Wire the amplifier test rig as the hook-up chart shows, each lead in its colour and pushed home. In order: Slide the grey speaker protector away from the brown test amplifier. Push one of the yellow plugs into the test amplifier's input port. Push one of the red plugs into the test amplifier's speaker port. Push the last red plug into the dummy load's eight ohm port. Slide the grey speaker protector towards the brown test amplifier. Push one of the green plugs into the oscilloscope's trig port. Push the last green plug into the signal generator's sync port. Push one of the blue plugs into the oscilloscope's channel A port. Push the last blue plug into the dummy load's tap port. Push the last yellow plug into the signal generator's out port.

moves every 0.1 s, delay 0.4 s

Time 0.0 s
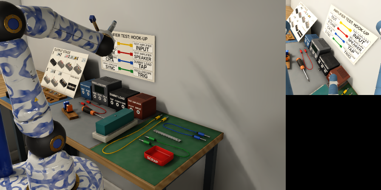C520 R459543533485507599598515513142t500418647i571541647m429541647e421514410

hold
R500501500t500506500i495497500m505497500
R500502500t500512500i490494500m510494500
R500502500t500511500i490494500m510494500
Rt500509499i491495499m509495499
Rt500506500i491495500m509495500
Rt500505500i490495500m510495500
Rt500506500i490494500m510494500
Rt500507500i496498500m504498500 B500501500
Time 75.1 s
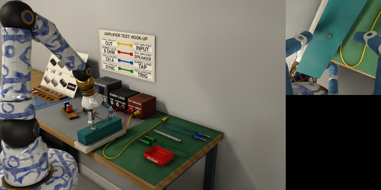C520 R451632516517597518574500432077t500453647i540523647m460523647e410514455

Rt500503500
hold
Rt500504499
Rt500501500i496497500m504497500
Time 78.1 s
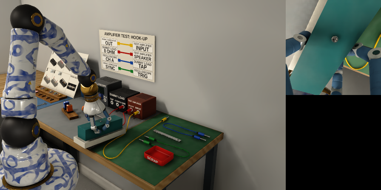C520 R451639516511599510574499433047t500452646i512520642m487519642e412517464

R510494508
R512494511
R513495512
R513496512502500500500
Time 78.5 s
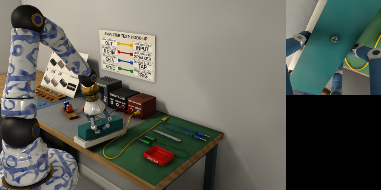C520 R452639517510599510574499432047t500452646i511520642m487519642e412518465

R513496511
R512497510502500499500
R510499510503500499500
R509500508504500498500
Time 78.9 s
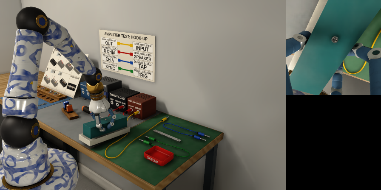C520 R456639521510599510574499432047t500452646i511520642m487519642e414519469

R507500506504500498500
R505499504503500498500
Ri492481491
R501496500502500500500
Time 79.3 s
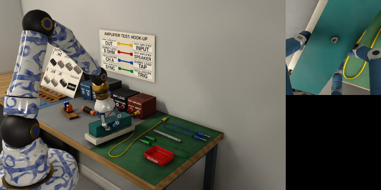C520 R462641526511599512574500432047t500452646i511520642m487519642e417522473

hold
R500496500
hold
hold
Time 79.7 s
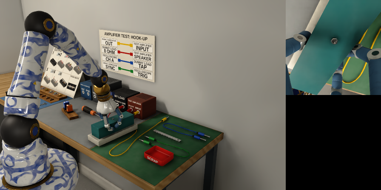C520 R464642528514598515574499433046t500452646i510520641m487519642e417523475

R500497499
R500503500t500526494i492488493m511490493
R500503500500500500500t500509499i498495498m503495498
Rt500499500i501500501m499500501
Rt500498500i502500501m497500501
R500502499500501500500t500498500i503500501m497500501
